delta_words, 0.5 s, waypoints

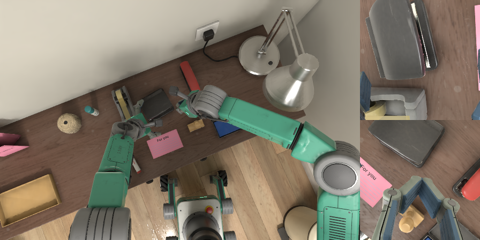R 6 885 161, -38 92 14, 60 13 79, 0. L -108 955 124, 27 88 38, 46 23 -86, 116. Base. Camera 1022, 0 99 12, 100 0 0

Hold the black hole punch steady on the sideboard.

R left 60 down 37 away 16 tipnear 1 ccw 3 tipleft 2 L left 22 down 39 away 28 tipnear 1 ccw 3 tipleft 2 B500500500
